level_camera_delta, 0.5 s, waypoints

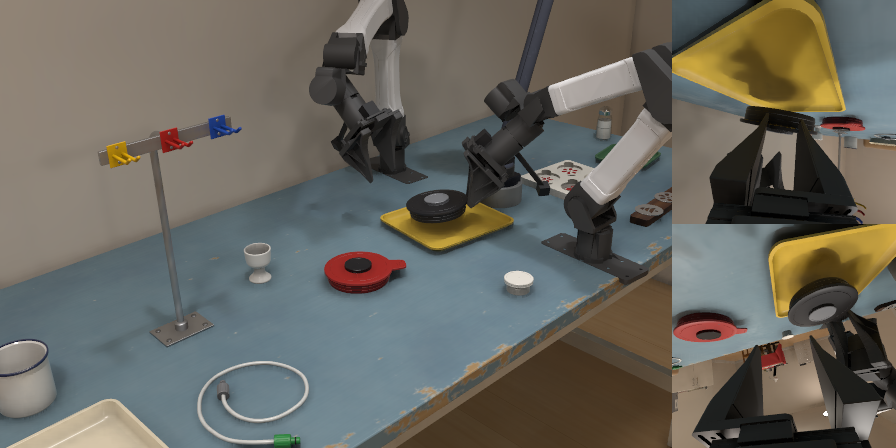R 61 560 1424, 52 70 -48, 75 -11 66, 60. L 245 621 1405, -74 68 6, -9 -1 -100, 36. Camera 1489, -2 43 90, 100 5 0

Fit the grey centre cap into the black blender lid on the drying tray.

R450500550520555501499 L512540512499493501491
